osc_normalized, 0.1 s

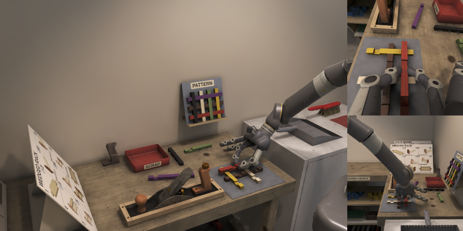R 581 -177 40, 29 60 -74, 92 -39 4, 11, tips 0 -20 175, 30 123 159, 0 15 178, -30 126 155. Base. Camera -20 894 793, 62 -67 -41, -73 -68 1

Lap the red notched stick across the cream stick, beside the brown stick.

[0.001, -0.001, -0.015, 0.000, 0.000, 0.000, 1.00, 0.000, 0.000, 0.000, 0.000, 0.000, 0.000, 0.000, 0.000, 0.000, 0.000, 0.000, 0.000, 0.000, 0.000, 0.000]
